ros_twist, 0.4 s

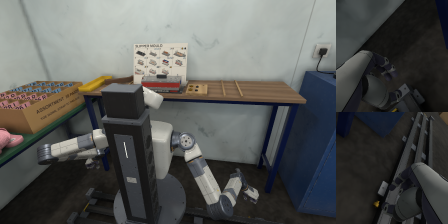R 175 -637 158, 0 0 -100, 1 -100 0, 16, tips 15 25 124, 15 68 126, 6 43 74, -10 40 66, -21 39 60. L 169 500 264, 0 0 -100, -17 -99 0, 26, tips 15 -26 124, 24 -67 125, 6 -68 125, -10 -40 66, -21 -39 60. Base. Camera -680 -310 1234, 87 21 -45, 21 -98 -5

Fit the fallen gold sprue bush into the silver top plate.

right_twist: {linear: {x: -0.018, y: -0.030, z: -0.127}, angular: {x: 0.04, y: 0.46, z: -0.22}}
right_gripper: {position: 0.016}
right_thumb: {thumb_x: 0.000, thumb_y: 0.000, thumb_z: 0.000}
right_index: {index_x: 0.000, index_y: 0.000, index_z: 0.000}
right_middle: {middle_x: 0.000, middle_y: 0.000, middle_z: 0.000}
right_ring: {ring_x: 0.000, ring_y: 0.000, ring_z: 0.000}
right_little: {little_x: 0.000, little_y: 0.000, little_z: 0.000}
left_twist: {linear: {x: 0.000, y: 0.000, z: 0.000}, angular: {x: 0.00, y: 0.00, z: 0.00}}
left_gripper: {position: 0.026}
left_thumb: {thumb_x: 0.000, thumb_y: 0.000, thumb_z: 0.000}
left_index: {index_x: 0.000, index_y: 0.000, index_z: 0.000}
left_middle: {middle_x: 0.000, middle_y: 0.000, middle_z: 0.000}
left_ring: {ring_x: 0.000, ring_y: 0.000, ring_z: 0.000}
left_little: {little_x: 0.000, little_y: 0.000, little_z: 0.000}
cmd_vel: {linear: {x: 0.000, y: 0.000}, angular: {z: 0.000}}
